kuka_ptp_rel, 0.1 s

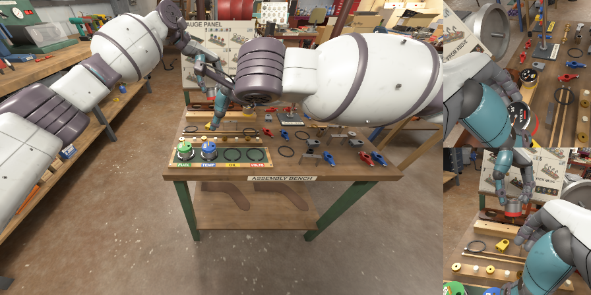R joints 128 41 -85 127 48 -79 106, 707 14 171, 18 36 -91, 98 -18 13, 70, tips 22 13 153, 30 103 154, 5 103 155. L joints 119 23 -60 61 97 -83 -9, 907 41 183, -34 -16 -93, -62 78 9, 49, tips 21 -22 153, 31 -91 154, 6 -93 155. Torso joints 274. Base. Head 0 43. Camera 263 -1 448, 73 0 -68, 0 -100 0

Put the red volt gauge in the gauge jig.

R: PTP_REL {A1 -2.10, A2 3.03, A3 1.40, A4 0.95, A5 -3.11, A6 5.80, A7 1.21}
R: GRIP(70.1)
L: PTP_REL {A1 -0.26, A2 0.77, A3 0.24, A4 1.03, A5 1.27, A6 -0.33, A7 6.14}
L: GRIP(34.8)
